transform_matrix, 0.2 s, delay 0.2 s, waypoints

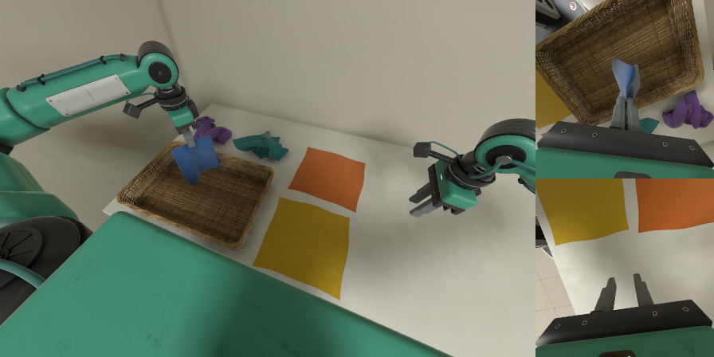R 489 -223 201, 0 11 -99, 100 0 0, 31. L 439 401 243, 0 -1 -100, 57 82 0, 2. Base. Head 22 52. Camera 124 29 623, 57 23 -79, 38 -93 0
right matrix: -0.002 1.000 0.003 0.489 0.994 0.001 0.109 -0.223 0.109 0.004 -0.994 0.201; gripper: 0.031
left matrix: -0.819 0.574 0.000 0.439 0.574 0.819 -0.005 0.401 -0.003 -0.005 -1.000 0.243; gripper: 0.002
base: 0.000 0.000 0.000
head: 0.385 0.906

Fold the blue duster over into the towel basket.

right matrix: -0.002 1.000 0.003 0.489 0.994 0.001 0.110 -0.224 0.110 0.004 -0.994 0.201
left matrix: -0.628 0.778 0.000 0.444 0.778 0.628 0.004 0.423 0.003 0.003 -1.000 0.243; gripper: 0.000
